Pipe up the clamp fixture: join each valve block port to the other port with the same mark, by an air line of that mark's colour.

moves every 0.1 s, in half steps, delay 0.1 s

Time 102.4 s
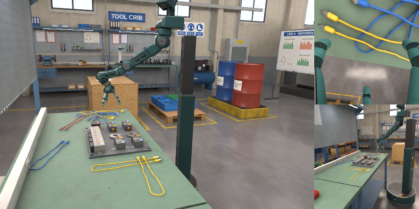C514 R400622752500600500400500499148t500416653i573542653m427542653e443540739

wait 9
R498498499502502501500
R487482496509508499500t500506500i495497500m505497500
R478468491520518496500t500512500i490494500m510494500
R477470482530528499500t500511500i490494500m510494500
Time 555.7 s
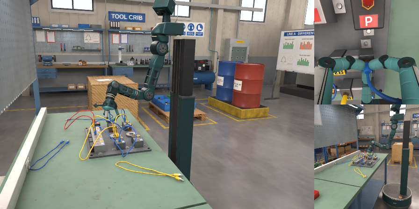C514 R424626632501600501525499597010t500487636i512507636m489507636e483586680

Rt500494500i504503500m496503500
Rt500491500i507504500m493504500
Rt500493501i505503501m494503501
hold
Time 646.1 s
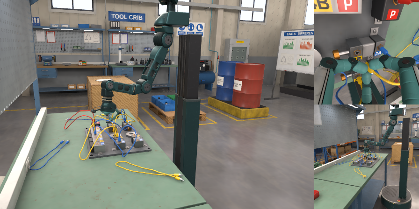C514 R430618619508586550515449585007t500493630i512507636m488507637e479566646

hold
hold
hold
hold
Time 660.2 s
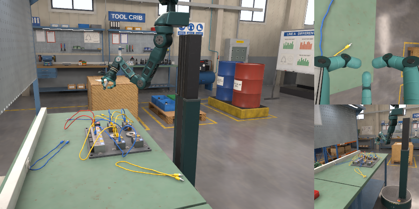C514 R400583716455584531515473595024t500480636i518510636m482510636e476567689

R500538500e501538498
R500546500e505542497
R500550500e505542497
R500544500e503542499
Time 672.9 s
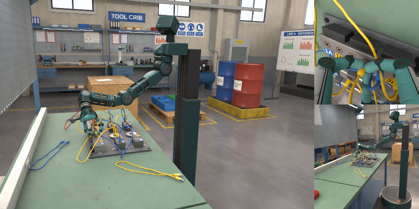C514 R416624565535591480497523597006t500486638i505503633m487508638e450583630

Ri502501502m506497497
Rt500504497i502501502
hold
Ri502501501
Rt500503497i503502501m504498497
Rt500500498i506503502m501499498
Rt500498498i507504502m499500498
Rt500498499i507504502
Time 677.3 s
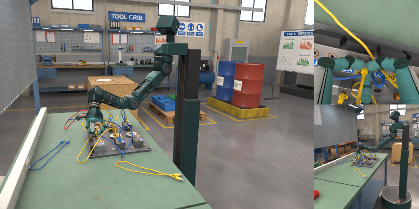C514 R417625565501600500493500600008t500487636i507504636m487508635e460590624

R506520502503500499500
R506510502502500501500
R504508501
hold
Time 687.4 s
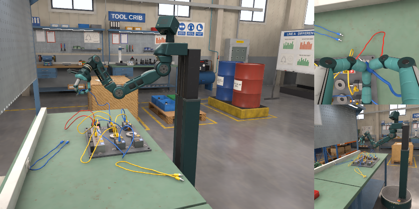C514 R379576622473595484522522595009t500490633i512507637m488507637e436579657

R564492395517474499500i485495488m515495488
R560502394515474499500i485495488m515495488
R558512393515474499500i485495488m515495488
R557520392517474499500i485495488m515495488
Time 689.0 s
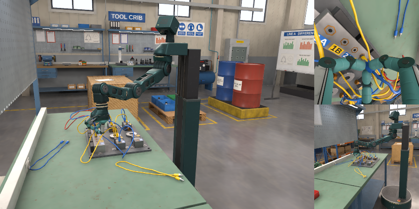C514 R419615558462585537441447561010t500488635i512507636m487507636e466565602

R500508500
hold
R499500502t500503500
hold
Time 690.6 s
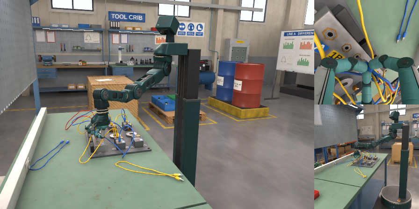C514 R418620558460584537440446558007t500492633i512507638m488507638e466567603

R503508499
Ri493496495
hold
hold
R501502498498500499500t500500501
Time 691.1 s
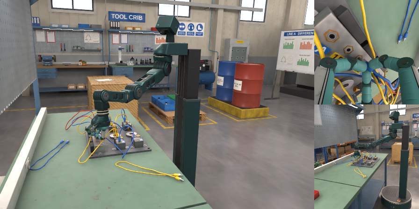C514 R418621558460584537440446558008t500491633i512507638m488507638e467567603

R503502497495500496500
R506502496494500494500
R506502494492500493500
R507502492492500491500t500499501
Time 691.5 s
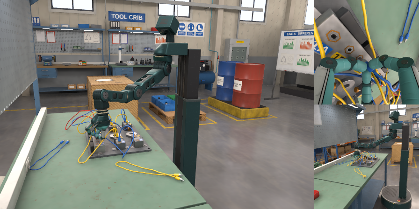C514 R419621558462586534438449560008t500491634i512507638m488507638e466568603

R509504492492500491500t500497503i498499498m503498498
R509506492492500491500i497498498
Rt500498501i496498497m504497497
hold
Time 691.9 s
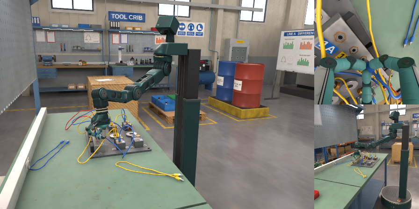C514 R420621556467590529436457563011t500489637i513507638m487507638e465569605

R500500500i495497497m506497496
hold
Ri494497496m507496495
hold
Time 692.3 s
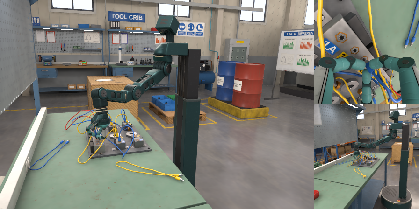C514 R420621556468590528435457563011t500488636i512507638m487507638e465569605

Ri493496496m508495495
Ri493496495m508495494
R503502497498500499500i492496495m509495494
R504504495496500499500
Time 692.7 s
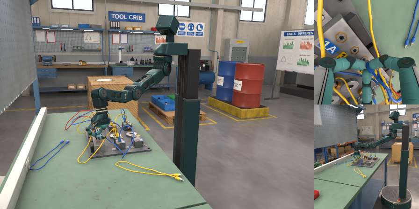C514 R420621556468590528435457563011t500488636i512507638m487507638e465569605

R504506495499500497500i491495494m510494493
R501506498501500496500
Ri491495494m511494492
R501504498501500498500i490494493m512493492
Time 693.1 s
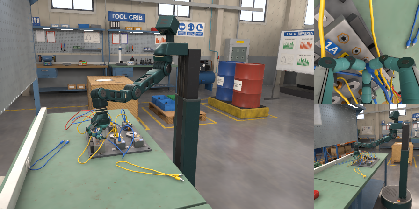C514 R421622556470591528434459563011t500488636i512507638m487507638e464568605

Rm512493491
Ri489494493
Rm513493490
Rt500498500i490494492m511493490
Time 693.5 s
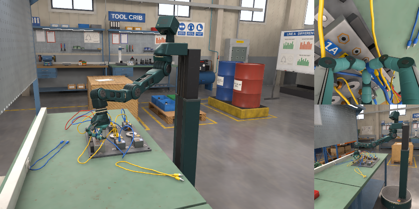C514 R421622556470591528434459563011t500488636i512507638m487507638e464568604

Rt500496500i493496492m509495490
Rt500496500
Ri494496492m508495490
hold
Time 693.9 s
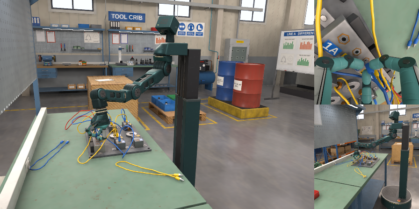C514 R421623556470591528434459563014t500484636i513507636m487507636e464568604

R497498501492502493500i494497494
R497498503480506483500m508496493
R494498506474508477500i494497495
R494498506473508474500i495497496m507496494
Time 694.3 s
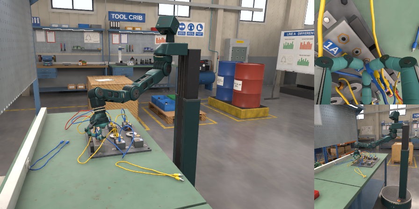C514 R421623556479596520433471568014t500484636i513507635m487508635e462570607

R494500506473506474500i495497497m507496495
R496502507475506475500
R496502505482506484500i495497498
Rm506496496
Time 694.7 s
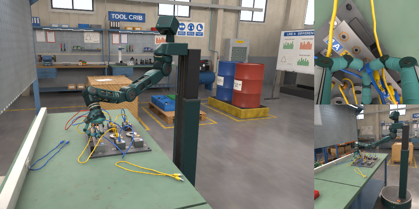C514 R420623556498600502434498575014t500484636i513507634m487507634e456574614

R498502499499500497500i496498498
R500502500i496498499m506497497
hold
Rt500501500i498499500m503498499
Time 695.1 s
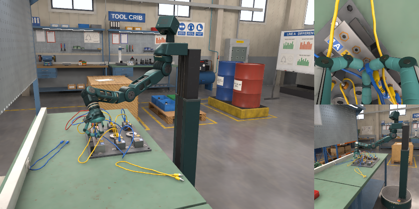C514 R420623556500600500434500575014t500484636i513507635m487507634e455574616

Rt500505500i501500501m499500501
Ri501501501m498501501
Rt500505500m498501501
Rt500504500
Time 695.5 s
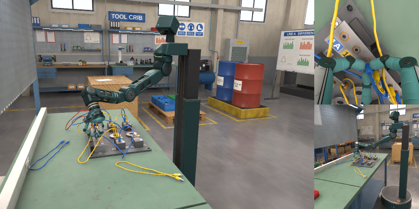C514 R420623556500600500434500575012t500488636i514508636m486508635e455574616

Rt500504500
Rt500501500i499499500m501499500
Rt500508493i488493492m512493492
Rt500515487i480488482m520488483
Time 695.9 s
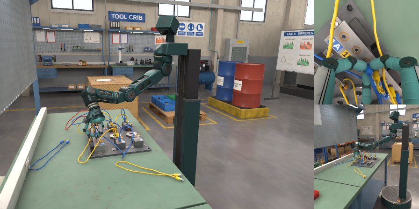C514 R420623556500600500434500575010t500491637i513508636m486508636e455574616

Rt500518484i476486477m523486478
hold
Rt500518484
Rt500519484m524486478
R499504502
R499510502
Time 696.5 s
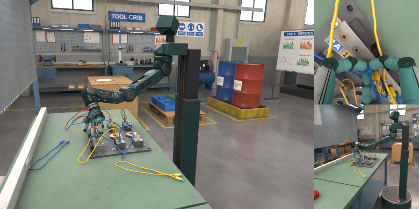C514 R420623556500600500434500575008t500492636i512507636m488507636e455574616

R499518504503500499500
R501522504
R501526504503500497500
R503532505
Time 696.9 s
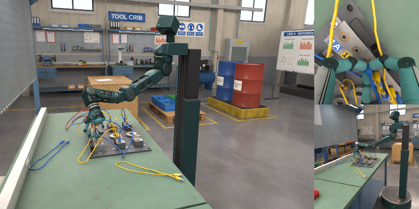C514 R420623556500600500434500575008t500492636i512507636m487507636e455573615

R502534507
R501536509505502497500
R501532511
R501532511503500497500
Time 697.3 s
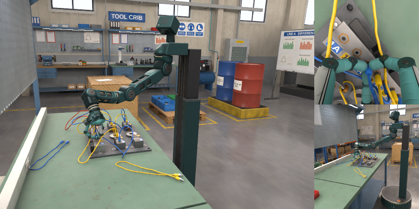C514 R421625556500600501434500575008t500492636i512507636m488507635e455573615

R499522508
R497508508500500500500
R496504505
R496504505
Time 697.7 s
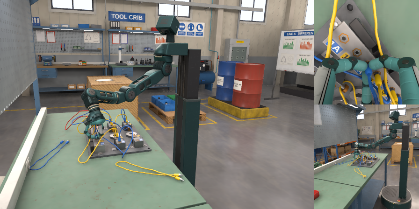C514 R421625556500600501434499575008t500492636i512507636m488507636e455574615

hold
hold
R497500501
hold
hold
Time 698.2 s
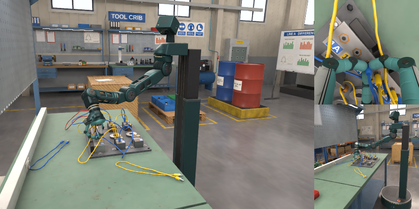C514 R421625556500600501434499575007t500492636i512507636m488507636e455574615

hold
R500500500
hold
Rt500519483i475486475m524486476
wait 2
Rt500514487i479488481m520488482
Rt500501495i491495492m508495492
Rt500489500i503502499m497502499
Rt500487501i506503500m494503500
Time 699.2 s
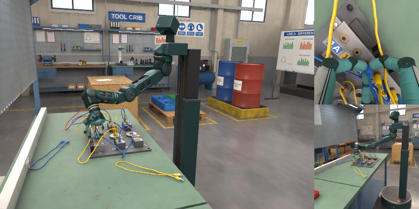C514 R421625556500600501434499575008t500492636i512507636m488507636e455574615

Rt500487502i507504501m494504502
Rt500495501m495503502
Ri502501501m498501501
Rt500501500
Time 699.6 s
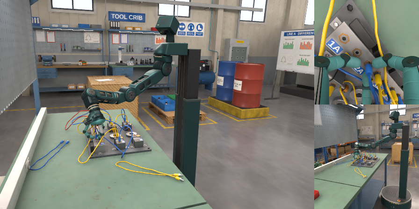C514 R421625556500600501434500575026t500478637i518510636m482510636e455574615

Ri499500500
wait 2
R499498502m501500500
R499492502e500490500
R500480500e500478500
R500470500e501468498
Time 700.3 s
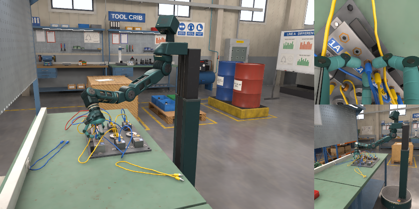C514 R421624556500600501434500575025t500479637i518510637m482510636e455573615

R500460500e500460500
R500450500e500454500
R500442500e499452497
R500450500e500456500
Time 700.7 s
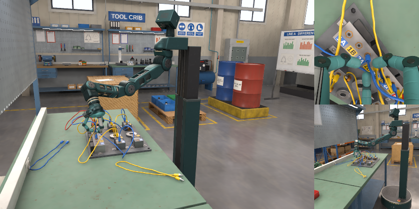C514 R421614556500600501434500575025t500479637i518510637m482510636e455565615

R500458500e500458500
R500460500e500458500
R500460500e500458500
R500458500e500458500
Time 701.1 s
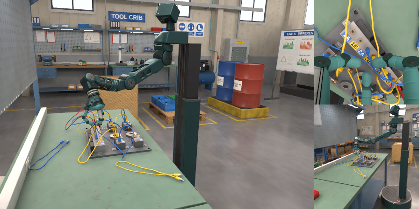C514 R421604556500600501434500575025t500479637i518510637m482510636e455555615

R500458500e500458500
R500458500e500458500
R500458500e500458500
R500460500e500458500
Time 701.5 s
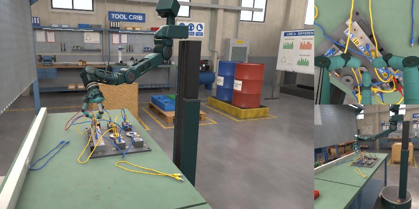C514 R421594556500600501434500575025t500479637i518510637m482510636e455546615

R499460502e500458500
R499456502e500458500
R502458501e500458500
R502458501e500458500
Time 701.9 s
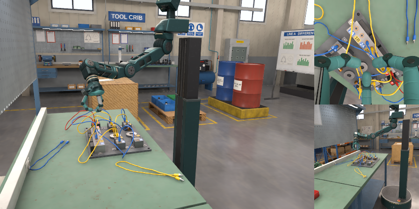C514 R421585556500600501434500575025t500479637i518510637m482510636e455536615

R500462500e500456500
R500470500e500460500
R500482500e500474500
hold
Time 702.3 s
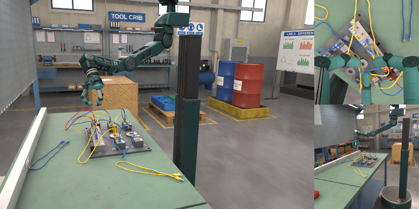C514 R421577556500600501434500575025t500479637i518510637m482510636e455527615

R500498500
hold
hold
hold
B498500503
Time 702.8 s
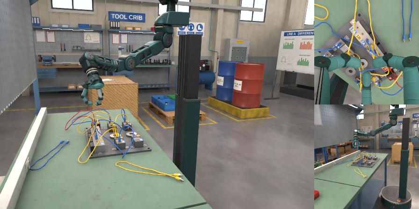C514 R421577556500600501434500575025t500479637i518510637m482510636e455526615

B491500511
B481500523
B472499535
R513494500 B463498546
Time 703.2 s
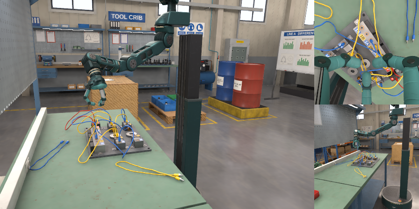C514 R427578554501600501432500573025t500479637i518510637m482510636e461526614

B455498555
B449497561
R503498503 B444497569
B440496573
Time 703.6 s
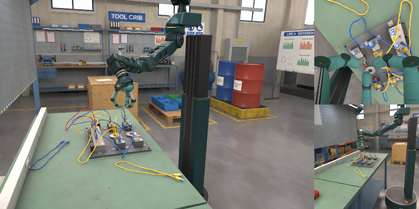C514 R467577545500600501421500561025t500479637i518510637m482510636e490526610

R501498503 B438496576
B438495576
B438495575
B440496572
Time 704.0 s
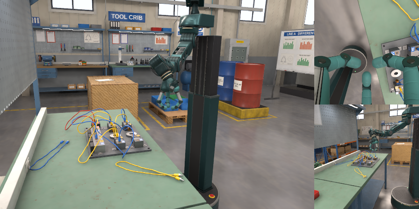C514 R525577544500600501409499541025t500479637i518510637m482510636e531526613

B445496565
B450497560
B457497552
R492502497 B464498543
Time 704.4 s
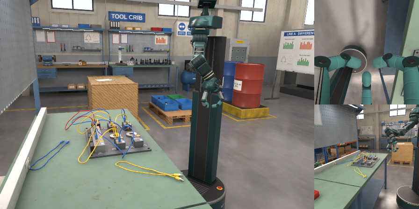C514 R576577556499600501402499521025t500479637i518510637m482510636e567526624

B473498532
B483499519
R493502496 B493499508
R489502494 B502499503
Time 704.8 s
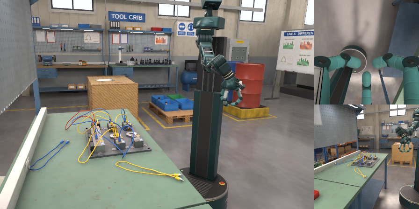C514 R600577566499600500401499510025t500479637i518510637m482510636e584526632

B510499505
R497502497 B518499511
B526500517
B534500522
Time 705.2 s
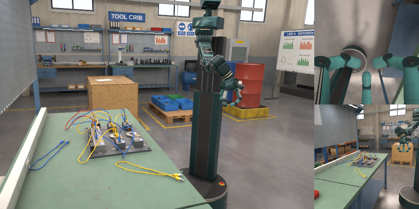C514 R597577562500600500401500510025t500479637i518510637m482510636e582526629

B540501523
B547501524
B553501526
R499502497 B558502528
